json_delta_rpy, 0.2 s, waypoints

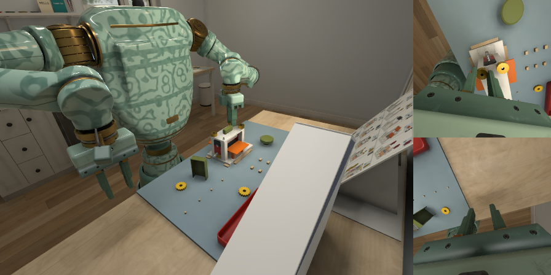R 366 -325 159, 0 0 -100, -9 -100 0, 34. L 326 154 122, 0 1 -100, 85 -52 -1, 23. Base. Camera 739 -423 450, -61 63 -49, 74 67 -7

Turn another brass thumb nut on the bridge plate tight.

{"right": {"position": {"x": 0.2, "y": -0.3, "z": 0.1}}, "left": {"position": {"x": -0.7, "y": -0.7, "z": -0.2}, "rotation": {"roll": -0.5, "pitch": 0.1, "yaw": 0.0}, "grip": 0.35}, "base": {"forward": 0.1, "left": 0.0, "turn_left": 0.0}}
